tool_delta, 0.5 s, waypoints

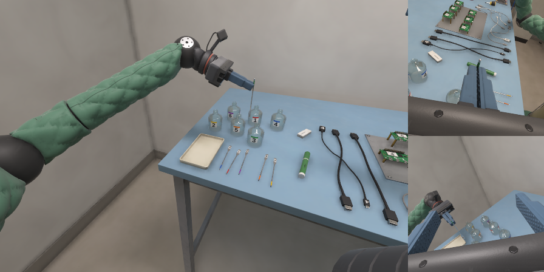R 439 11 462, -62 7 78, 78 18 60, 110. L 131 185 552, 88 38 -29, -32 0 -95, 2. Camera 399, 0 55 84, 100 0 0

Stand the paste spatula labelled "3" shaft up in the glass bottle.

R500500500 L496479533500499501499
